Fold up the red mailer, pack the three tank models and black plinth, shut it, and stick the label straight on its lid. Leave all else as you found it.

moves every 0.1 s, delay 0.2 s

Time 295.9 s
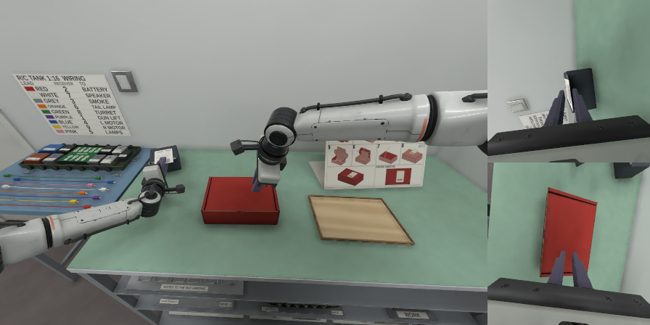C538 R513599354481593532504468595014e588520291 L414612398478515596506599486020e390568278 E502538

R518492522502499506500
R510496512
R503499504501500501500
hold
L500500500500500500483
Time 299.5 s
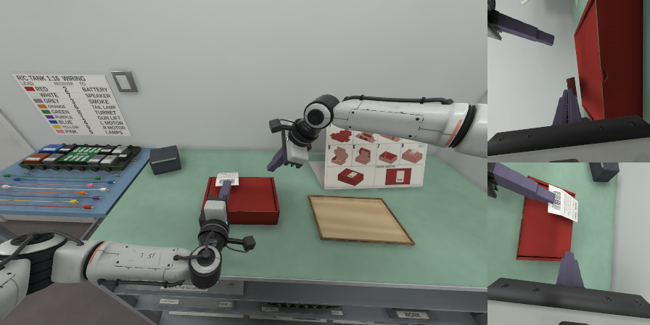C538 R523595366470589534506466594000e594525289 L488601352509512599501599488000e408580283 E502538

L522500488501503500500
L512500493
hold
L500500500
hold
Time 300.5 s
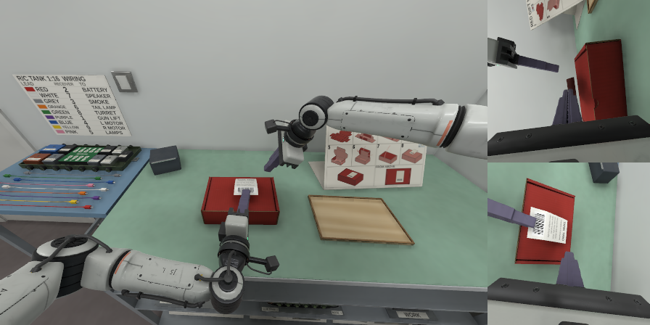C538 R518596366470589534506466594000e592525290 L502602344515510598500599490000e417584284 E502538

R473514503e477506508 L500512500
R481518502 L500508500
R488519501 L500504500
R492519500
R496517500
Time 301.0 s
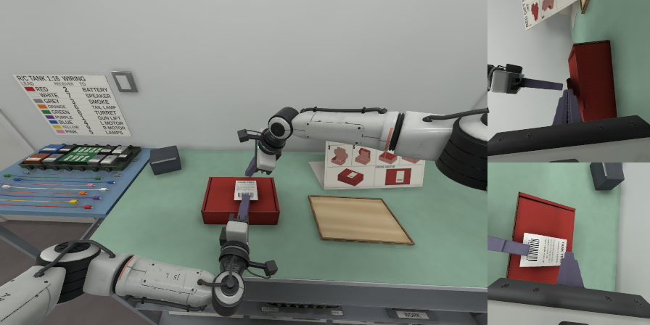C538 R503604368470589534506466594000e578529296 L502608345515510598501599490000e418586283 E502538

R499514500 L500500501500500500510
R501511500
R501509500
R501508501
hold
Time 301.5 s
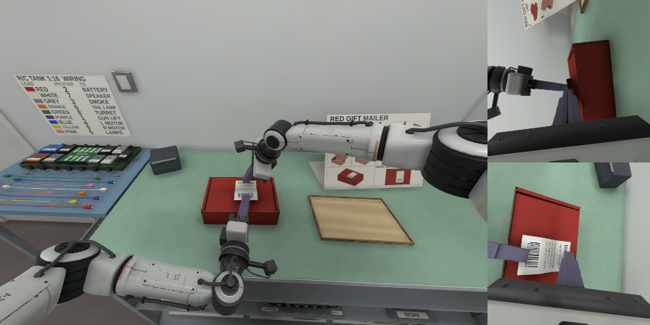C538 R501611368470589534506466594000e576533297 L502608345515510598500599490000e418586283 E502538

hold
L500501499
L500500496
L500500493
L500501489
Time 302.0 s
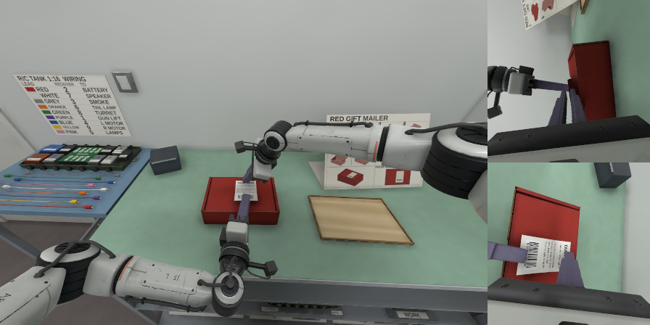C538 R501611369470589534506466594000e576534297 L502608344515510598501599490010e418587283 E502538

L500501486
L500499484
L499498483e502503499
L500500489e502501500
L500500497
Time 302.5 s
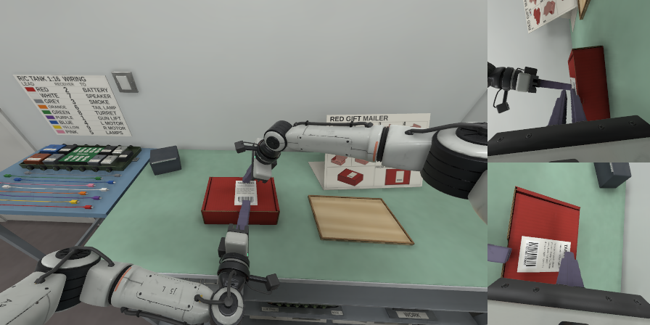C538 R501611369470589534506466594000e576534297 L502608337515510598501599490010e418589281 E502538

hold
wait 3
L500501502
hold
L500501502
hold
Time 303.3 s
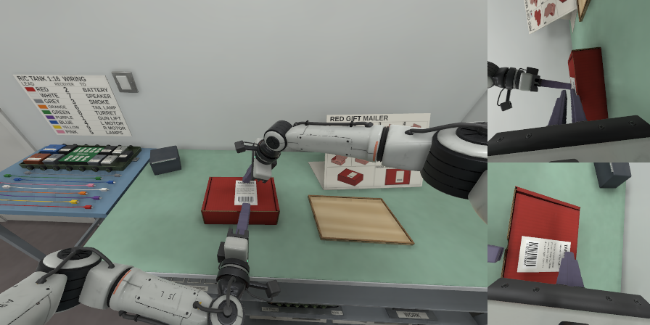C538 R501611369470589534506466594000e576534297 L502607335515510598501599490010e418589281 E502538

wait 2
L500506496489500501500
L500511491480500501500
L500513490479500500500
L500514492482500500500
L500514497489500500500
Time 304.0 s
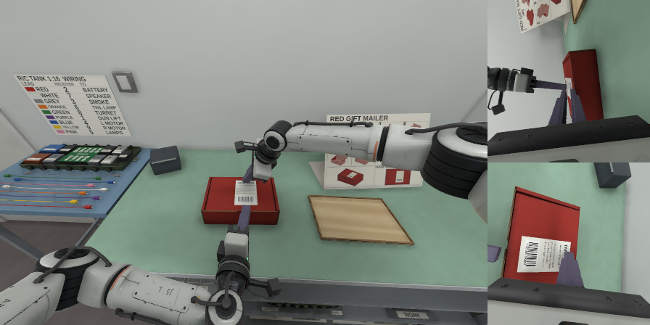C538 R501611369470589534506466594000e576534297 L502610333515528595500596472010e418589281 E502538

R501507500 L500514503
R501507496498500500500 L500513506e499499501
R501507490497500500500 L500510506
R501508481495499499500e504498499 L500505504
R500510471492499499500e504496499
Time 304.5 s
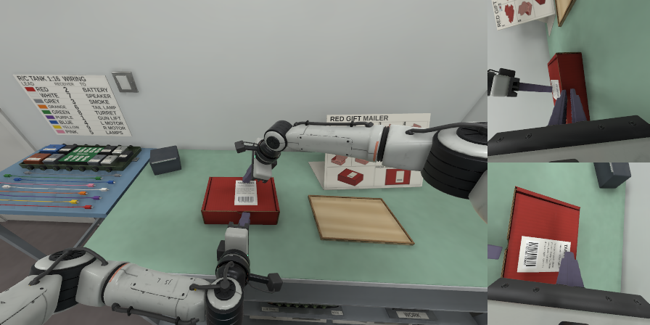C538 R502611368469589534506466594000e576533297 L502617332514540590500591459010e417589280 E502538

R499510466491499499500
R499510463489498499500
R499510462488498499500
R499510463489498500500
R499510468491498500500
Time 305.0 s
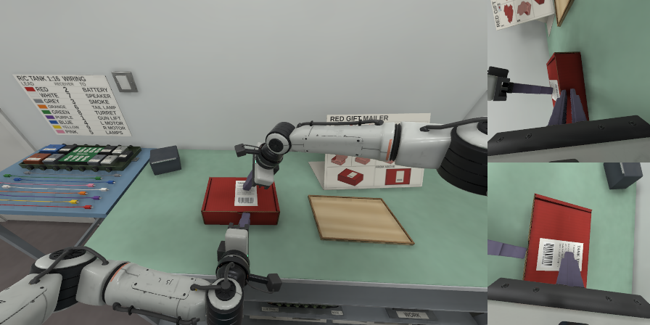C538 R502611357470591527505474596000e580531296 L502618332515540591500592460010e417589281 E502538

R500509474493498499500
R499509481494499499500e500501500
Re499499500
hold
hold
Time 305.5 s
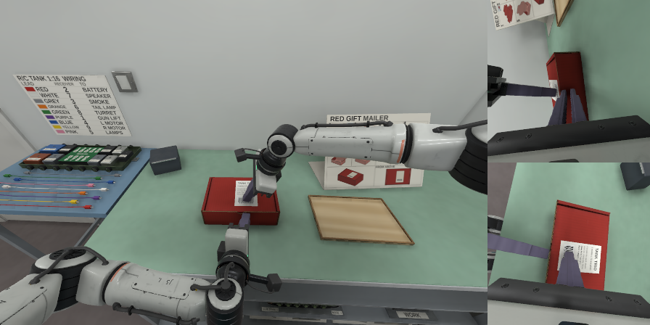C538 R502612346469594517503483599000e583530295 L502618332515540590500591460010e417589280 E502538

R500503493 L500501503
R500498493 L499501503500500500508
R499492496 L497500501
R501484500499500500515 L493498497500500500516
R510479501500500500500 L488496492
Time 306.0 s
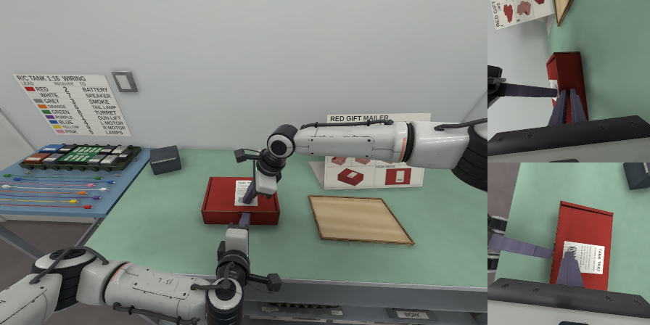C538 R502612344470594515503486599000e583529295 L501618332515540591500591460010e417589280 E502538

R520476502502500500530 L483495489500500500518
R534473503503500500500 L481494487
R546470504504500500540e537486480 L479494486500500500508
R552469505504501500522e540486475 L479494486
R552471505504501500519e537490474 L480494487500500500508
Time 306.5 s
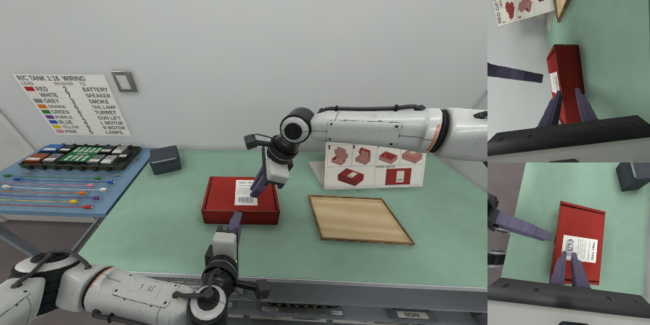C538 R510600345470594517503483599023e591524291 L494616328515540590500591460034e410587278 E502538

R545476504503501500500e530494477 L483495490
R535481503502500500500e521496482 L487496493
R519490501 L493498496
R506497501
hold
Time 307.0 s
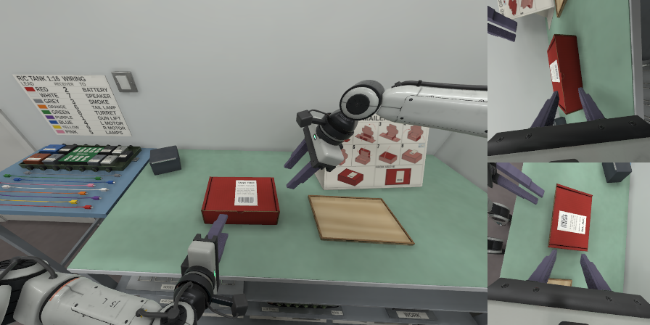C538 R535586347469592524504477597060e609520278 L484613322515540590500591459050e400585274 E502538

hold
hold
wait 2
L500500499
hold
hold
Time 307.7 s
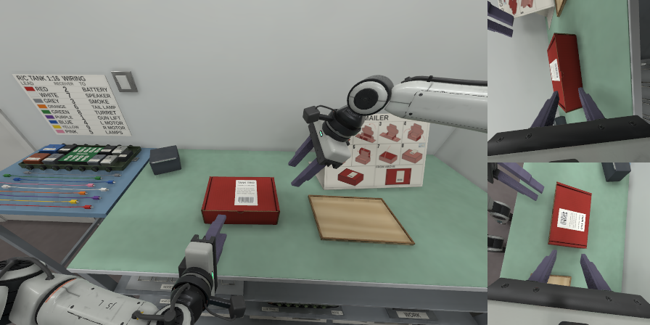C538 R537585347469592523504477597060e610519278 L484612321515540590500591459050e400585274 E502538

hold
hold
hold
hold
hold
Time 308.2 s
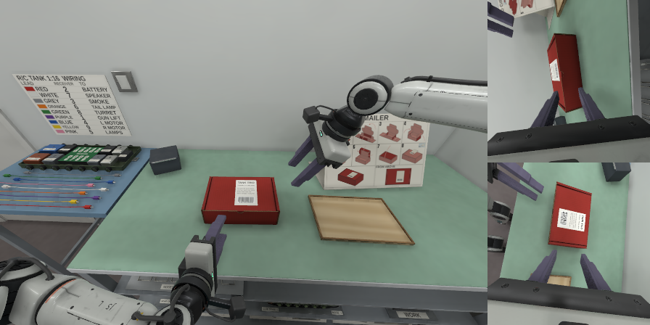C538 R537585347469592523504477597060e610519278 L484612321515540590500591459050e400585274 E502538

hold
hold
hold
hold
hold
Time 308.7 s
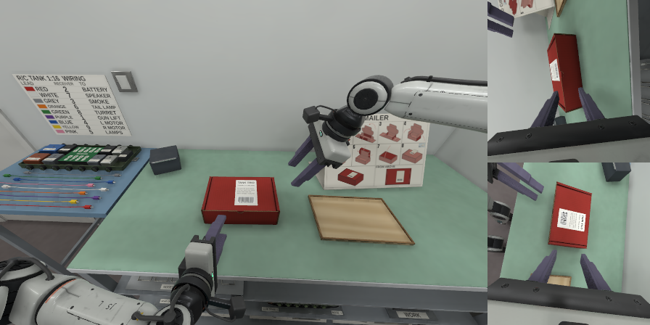C538 R537585347469592523504477597060e610519278 L484612321515540590500591459050e400585274 E502538

done
